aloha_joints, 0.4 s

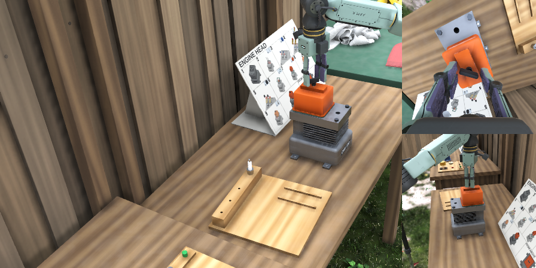R joints 49 110 -65 102 -64 108 63, 656 55 275, 0 0 -100, 1 100 0, 44. Torso joints 618. Base. Camera -441 1065 1088, 73 -39 -56, -53 -84 -11
[0.847, 1.919, -1.139, 1.781, -1.116, 1.891, 1.092, 0.37, 0.618, 0.000, 0.000, 0.000]

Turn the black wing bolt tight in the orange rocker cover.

[0.844, 1.914, -1.135, 1.783, -1.121, 1.897, 0.165, 0.37, 0.619, 0.000, 0.000, 0.000]
